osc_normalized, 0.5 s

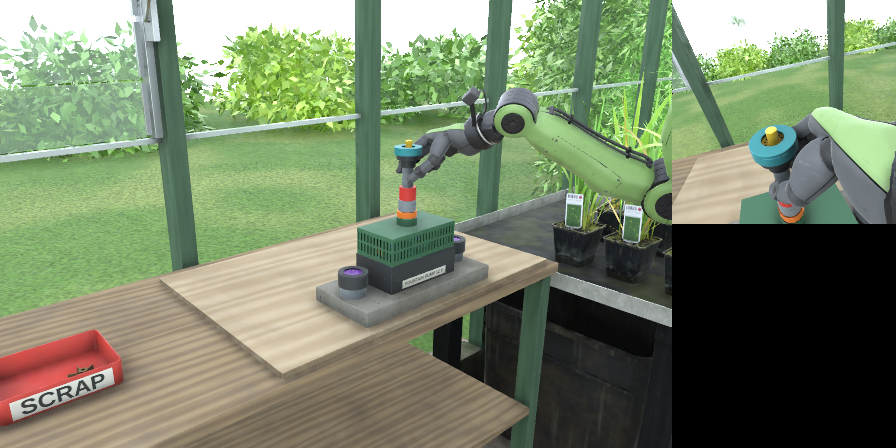R 530 -247 250, 60 37 -71, 59 -81 8, 26, tips 14 26 125, 24 67 126, 6 67 125, -10 42 57. Base. Camera 224 755 486, 40 -87 -31, -91 -41 -2

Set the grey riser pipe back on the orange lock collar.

[0.000, 0.000, 0.000, 0.000, 0.000, 0.000, 0.31, 0.000, 0.000, 0.000, 0.000, -0.007, 0.000, 0.000, 0.000, 0.000, 0.000, -0.003, 0.033, 0.000, 0.000, 0.000]
